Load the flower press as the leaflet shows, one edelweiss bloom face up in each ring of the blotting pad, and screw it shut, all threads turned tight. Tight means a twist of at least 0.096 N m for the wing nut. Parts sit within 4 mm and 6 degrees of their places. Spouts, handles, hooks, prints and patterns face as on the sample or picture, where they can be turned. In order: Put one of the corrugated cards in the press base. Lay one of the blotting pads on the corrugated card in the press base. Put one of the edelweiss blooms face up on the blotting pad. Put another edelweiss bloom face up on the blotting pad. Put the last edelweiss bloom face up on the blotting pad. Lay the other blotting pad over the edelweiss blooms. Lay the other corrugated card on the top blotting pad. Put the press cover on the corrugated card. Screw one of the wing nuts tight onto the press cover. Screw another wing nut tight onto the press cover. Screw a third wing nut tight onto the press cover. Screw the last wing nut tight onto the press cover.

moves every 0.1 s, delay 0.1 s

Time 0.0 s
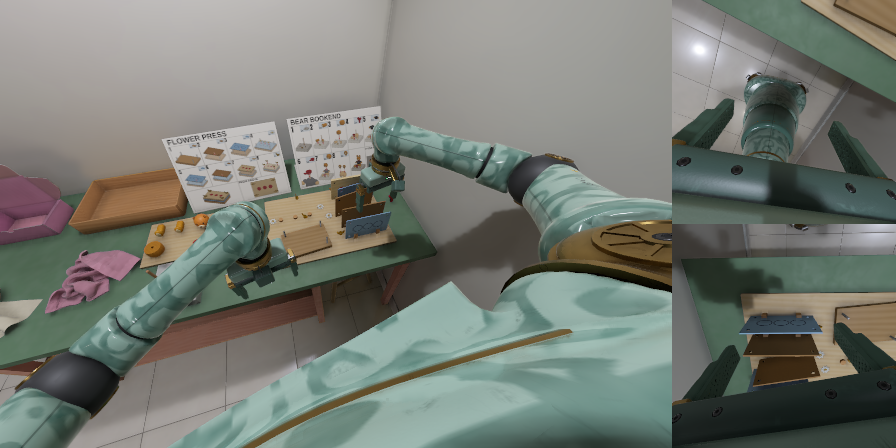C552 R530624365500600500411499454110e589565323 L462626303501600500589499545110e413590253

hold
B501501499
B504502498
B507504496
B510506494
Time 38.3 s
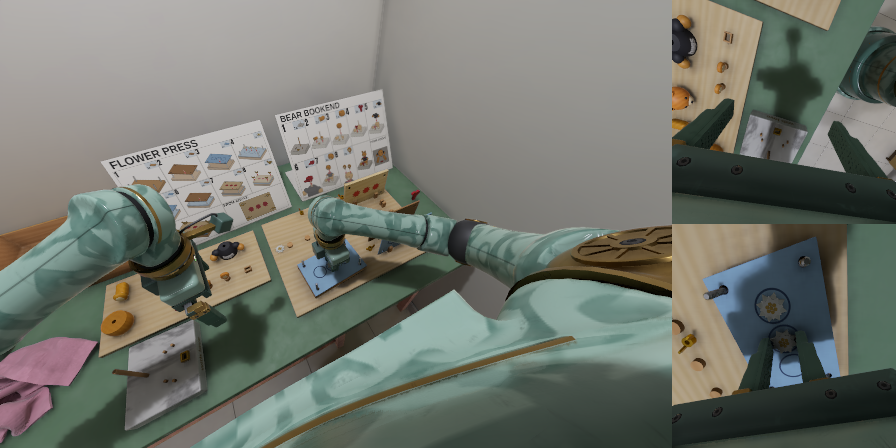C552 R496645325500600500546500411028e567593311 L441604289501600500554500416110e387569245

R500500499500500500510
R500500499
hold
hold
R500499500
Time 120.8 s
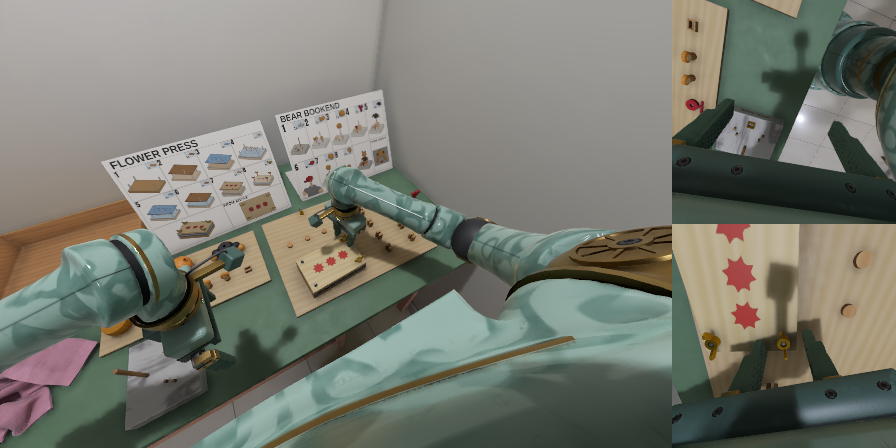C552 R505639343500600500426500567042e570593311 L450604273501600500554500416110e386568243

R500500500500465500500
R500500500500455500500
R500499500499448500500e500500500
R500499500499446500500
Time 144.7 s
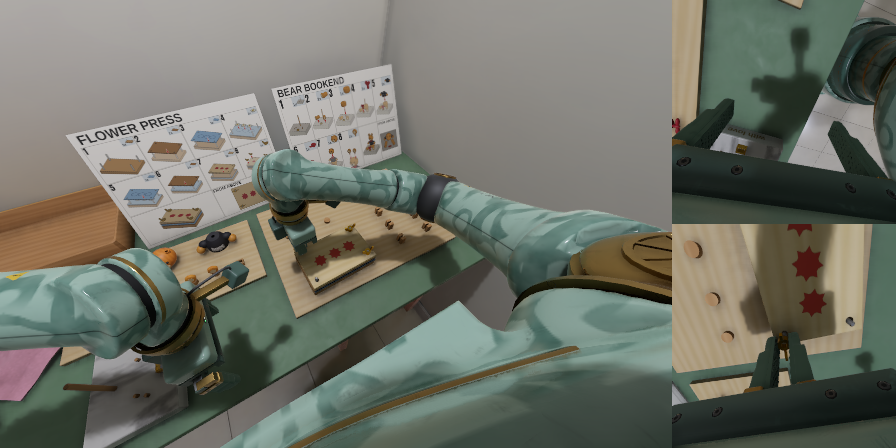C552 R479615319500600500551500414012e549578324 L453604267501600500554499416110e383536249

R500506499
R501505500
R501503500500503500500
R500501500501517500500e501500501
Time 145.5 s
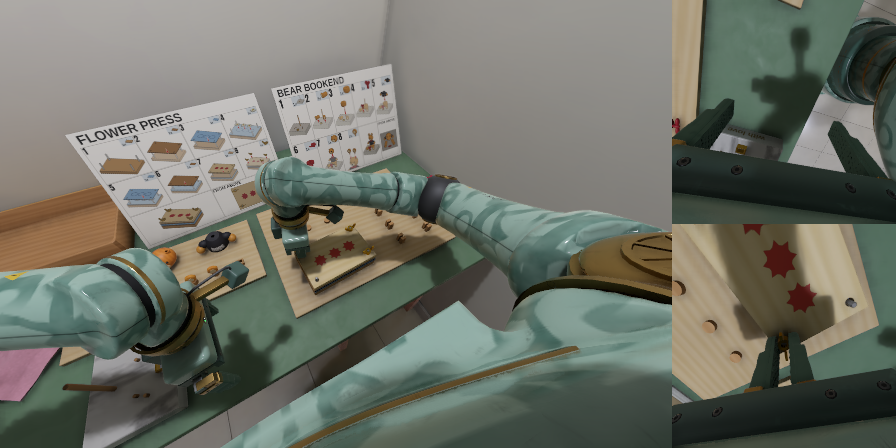C552 R479617319500600500499500400012e550575325 L453604267501600500554500416110e383535249

R500501500501555500500
R500501500501557500500e501490505
R500501500501556501500
R500501500501556500500
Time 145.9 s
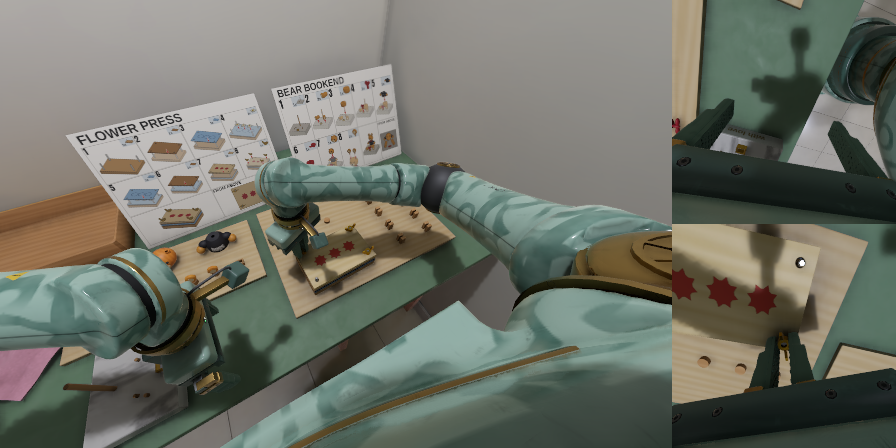C552 R478617319500600500426500433012e550571328 L453604267501600500554500416110e383536249

R500501500501553500500e500491505
R500501500501542500500
R500501500501530500500
R500501500501516500500
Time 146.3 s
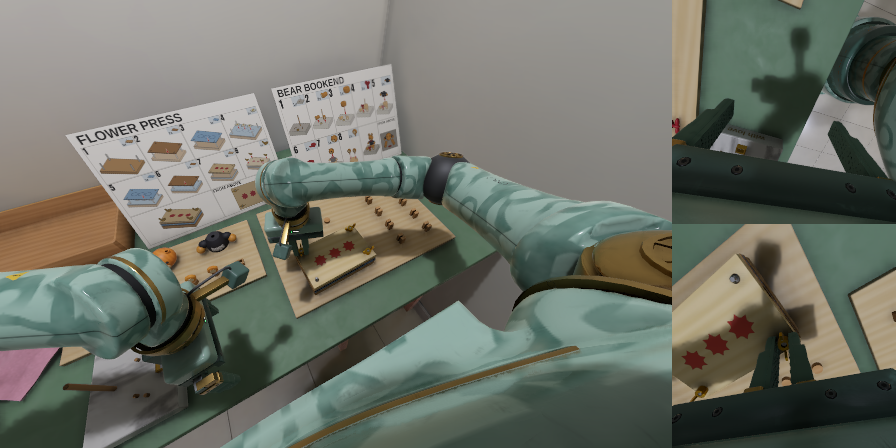C552 R479617318500600500400500496012e550567330 L453604267501600500554499416110e383536249

hold
hold
R500500500500500500500
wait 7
R500500500500500500530
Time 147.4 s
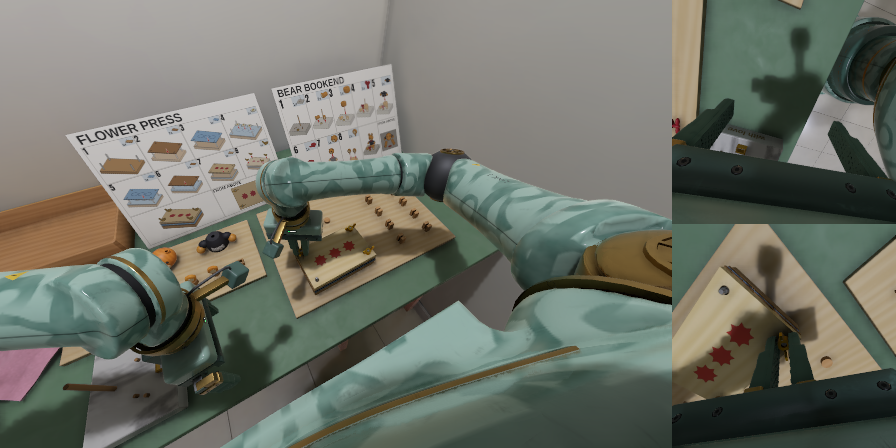C552 R479617318500600499400500505012e550567330 L453604267501600500554499416110e383536249

R500500500500499500500
R500500500501497500500
R500500500501490500500
R501500499500482500500
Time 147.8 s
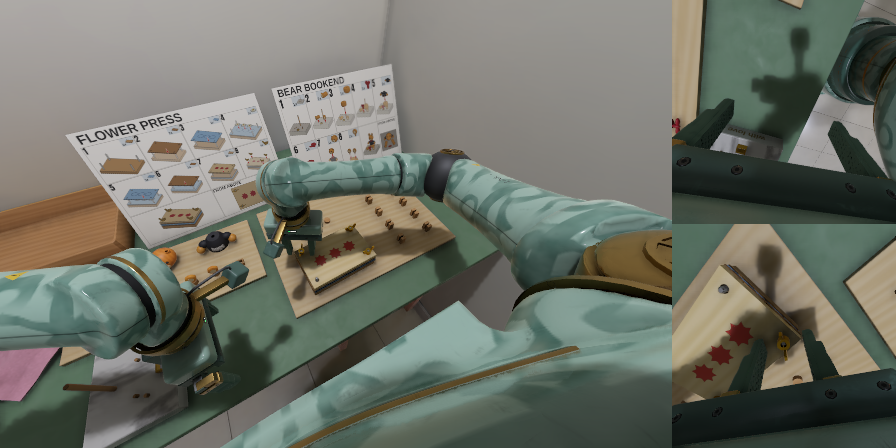C552 R479617319500600500400500501042e550567330 L453604267501600500554499416110e383536249

R501500500500473500500
R500499500500465499500e499507497
R500499499500456499500
R500499499500448500500
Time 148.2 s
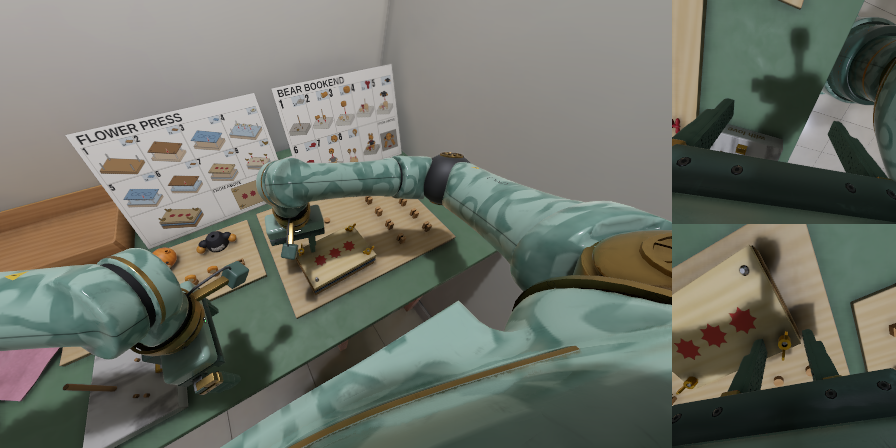C552 R479617319500600500410500457042e550570328 L453604267501600500554499416110e383536249

R500499499500446500500e499511495
R500499499500445499500
R500499500500444499500e498511494
R500499500500445500500
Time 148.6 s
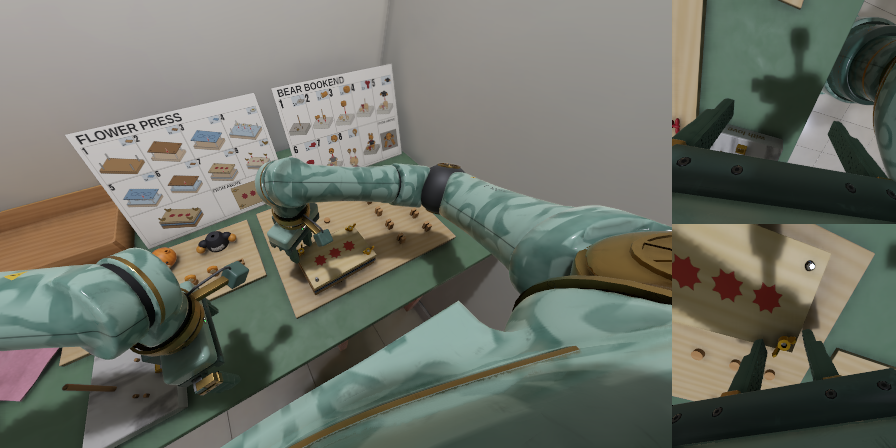C552 R479616318500600500471500404042e550574326 L453604267501600500554499416110e383535249

R501499499500446500500e499512493
R500499499500445500500
R500500499500445499500e497512492
R500500500500445499500
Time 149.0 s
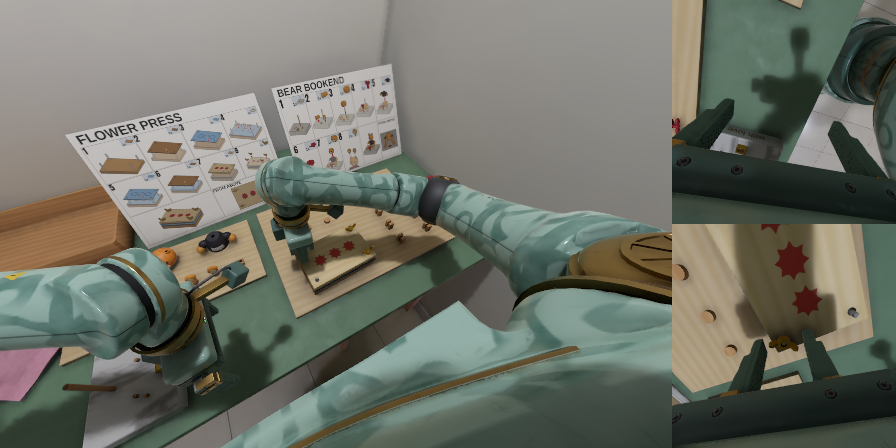C552 R479616318500600500551500414042e549579323 L453604267501600500554499416110e383535249

R500500500500445500500e499504497
R500500500500447500500
R501500500500459500500e500499501
R500500499500473500500
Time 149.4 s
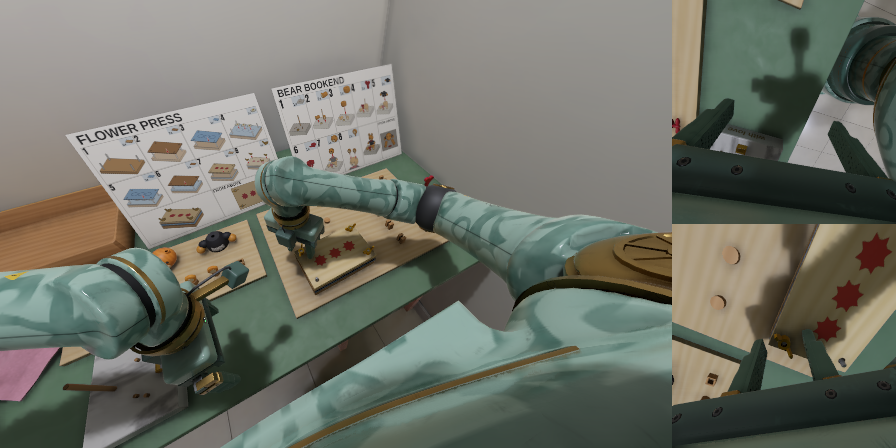C552 R479616319500600500597500477042e549581322 L453604267501600500554499416110e383536249

R500499500500486500500
R500499500500496500467
hold
R500500499500504500500
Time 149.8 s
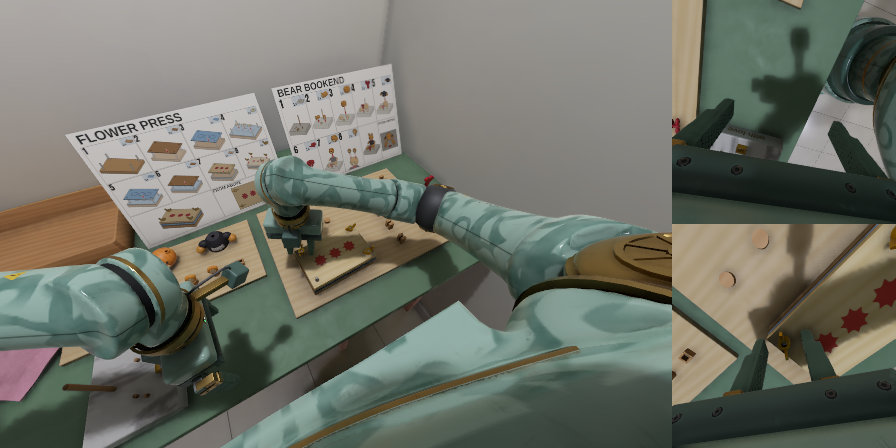C552 R479616319500600500600500495013e549580322 L453604267501600500554499416110e383535249

R500500499500511500500
R500499499500520500500
R500499499500535500500
R500500500501548500490e502490506
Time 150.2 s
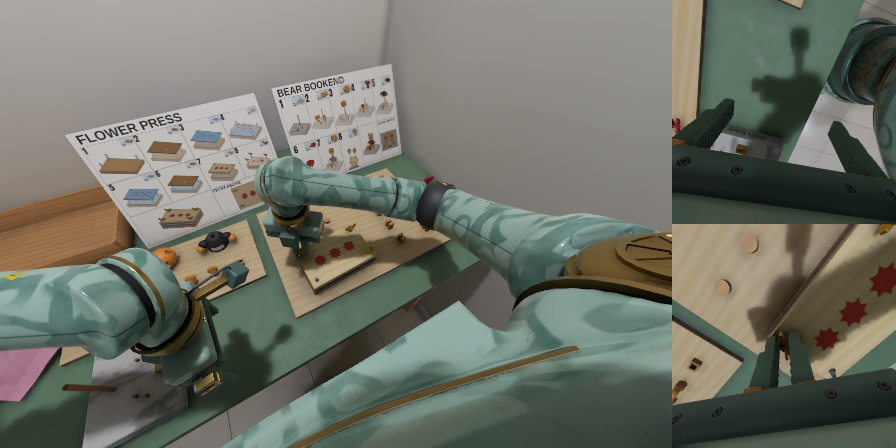C552 R479616318500600500596500472013e549578324 L453604267501600500554499416110e383535249

R500500500501553500500
R500499500501554501500
R500499500501555501500e502490506
R500499500500556500500
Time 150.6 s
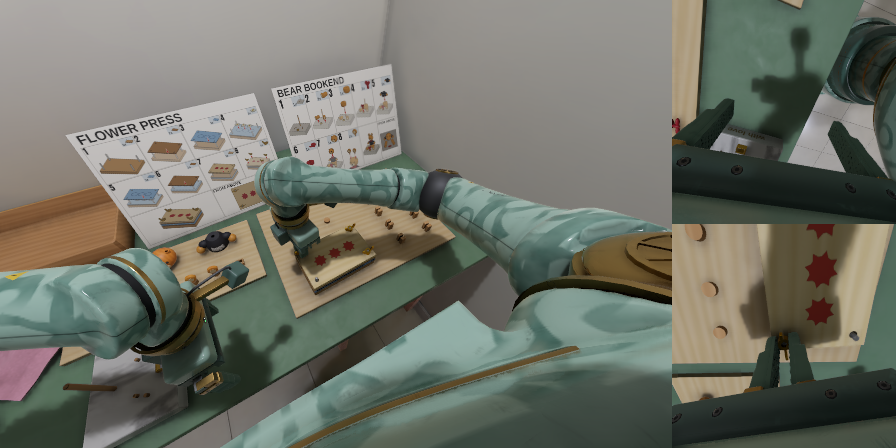C552 R479616318500600500546500411012e550573327 L453604267501600500554499416110e383536249

R500499500501555500500
R500499500501554500500e501491504
R500499500501555501500
R500499500501555500500
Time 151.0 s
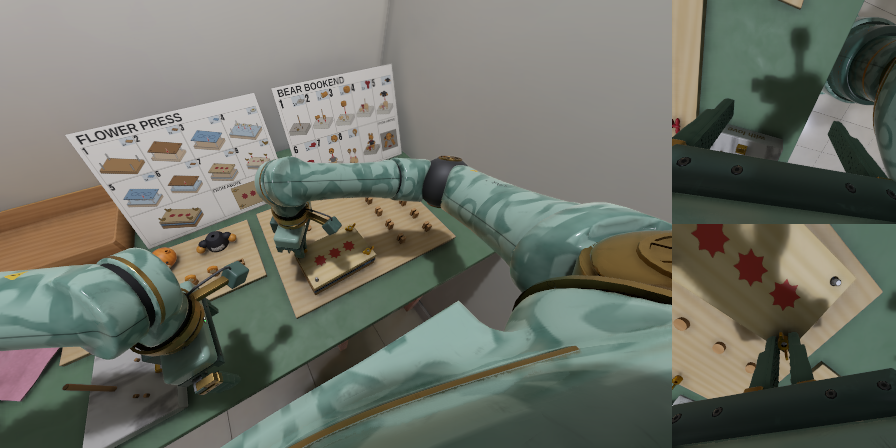C552 R479616318500600499465499406012e550568329 L453604267501600500554499416110e383535249

R500499500501555500500e500490505
R500499500501555500500
R500499500501555500500
R500499501501555500500e500490503
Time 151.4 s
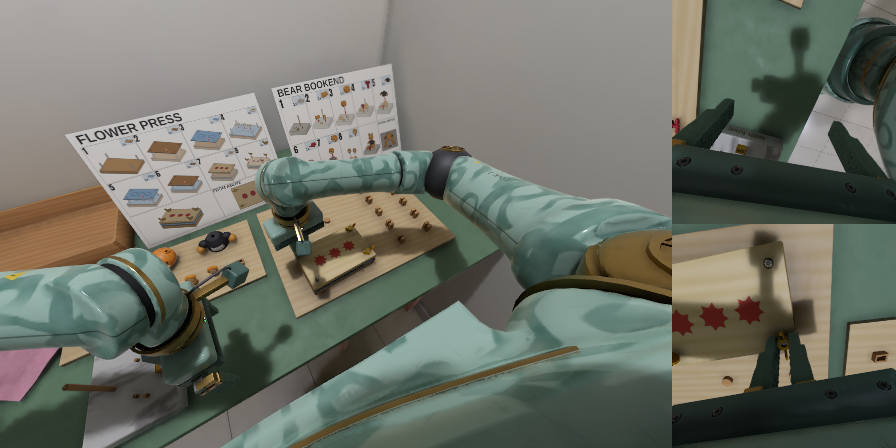C552 R479616318500600499407500463012e550563331 L453604267501600500554499416110e383535249

R501499501501548500500
R501499500501539500500
R501499499501523499500
R500499499501508499500
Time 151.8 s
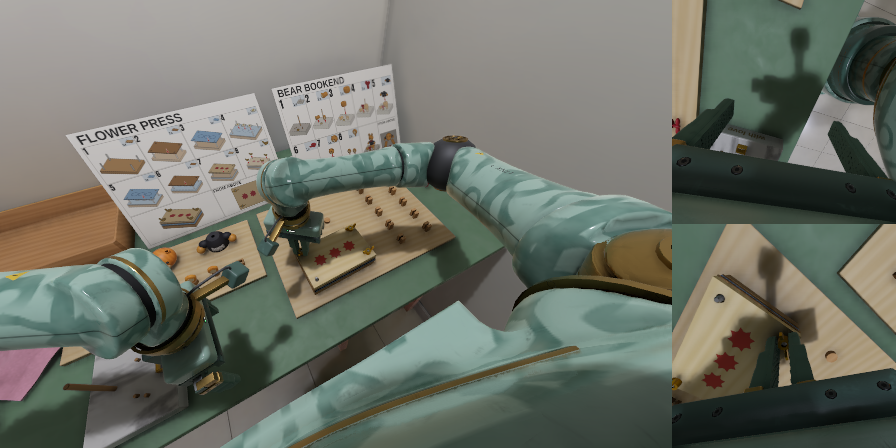C552 R479617319500600500404500528012e550561332 L453604267501600500554499416110e383536249

hold
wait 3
R501499499500500500500
hold
hold
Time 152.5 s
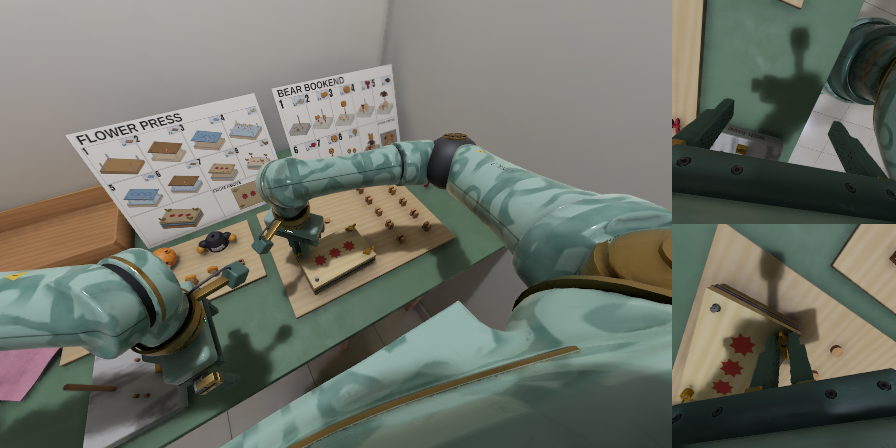C552 R479617318500600500405500531012e550561332 L453604267501600500554499416110e383536249

R500498500500499500530
R500498500500496500500
R501499499500489499500
R501500499500481499500
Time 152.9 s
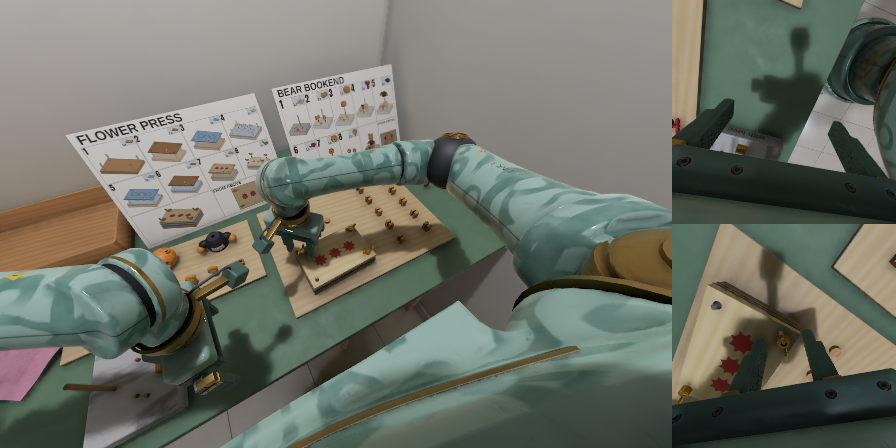C552 R479616318500600500403500523042e550561332 L453604267501600500554499416110e383536249

R500500500500466500500e500509497
R500500500500452500500
R500500499500447500500
R500499499500445500500e500511496
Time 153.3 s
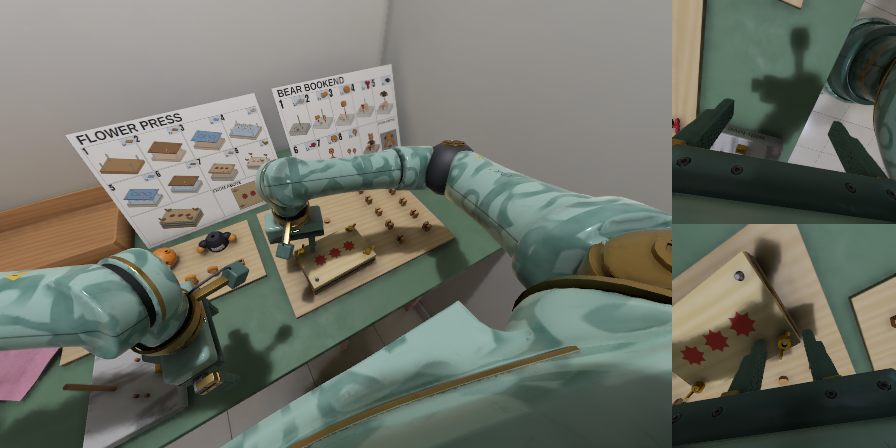C552 R479616318500600500408500460042e550564331 L453604267501600500554499416110e383536249

R500500499500445499500
R501500500500444499500
R501500500500445500500e500511495
R500499500500445500500
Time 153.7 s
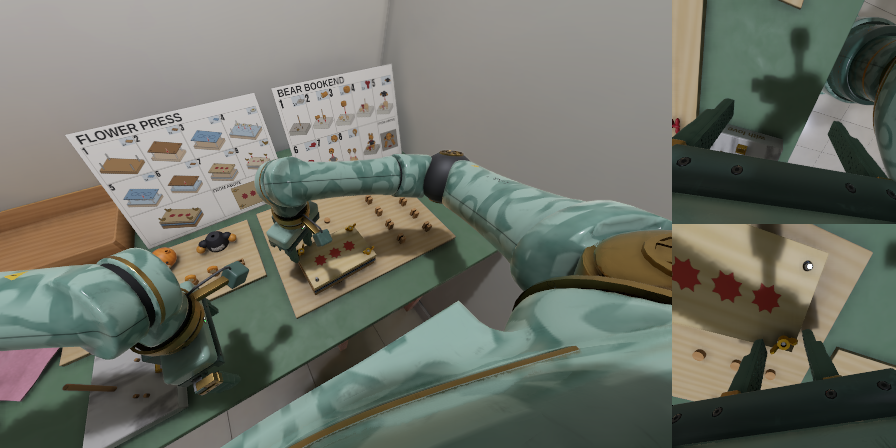C552 R479616318500600500468500405042e550569329 L453604267501600500554499416110e383535249

R500500500500445500500e499512494
R500500499500445499500
R500500499500445499500e498512494
R500500500500444500500
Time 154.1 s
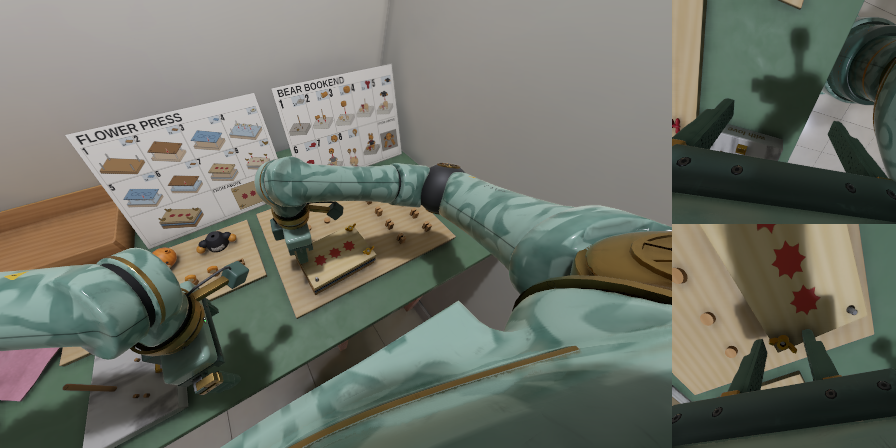C552 R479616318500600500550500413042e550574326 L453604267501600500554499416110e383535249

R501500500500445500500
R500499500500446500500e498512492
R500500499500446500500
R500500499500445500500
